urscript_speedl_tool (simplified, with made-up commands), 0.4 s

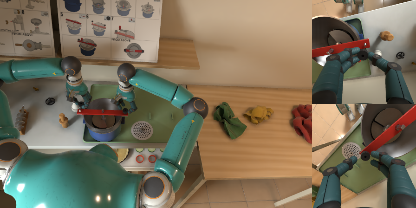R -37 838 597, 0 100 -1, -81 0 59, 31, tips 0 -25 146, 12 24 147, -12 23 146. L -245 836 605, 0 100 -1, -98 0 19, 15, tips 0 16 145, 12 -17 146, -12 -16 147. Base. Camera 1033, 10 79 60, 99 -13 0

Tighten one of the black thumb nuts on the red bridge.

right: speedl(in_tool([-0.007, 0.005, 0.039, 0.00, 0.00, -0.09]), a=5)
right: rq_move(195)
right: set_thumb([0.000, 0.003, 0.002])
right: set_index([0.000, 0.000, 0.000])
right: set_middle([0.000, 0.000, 0.000])
left: speedl(in_tool([0.035, 0.011, 0.028, 0.00, 0.00, 0.00]), a=5)
left: rq_move(254)
left: set_thumb([0.000, 0.000, 0.000])
left: set_index([0.000, 0.000, 0.000])
left: set_middle([0.000, 0.000, 0.000])
set_base([0.000, 0.000, 0.000])
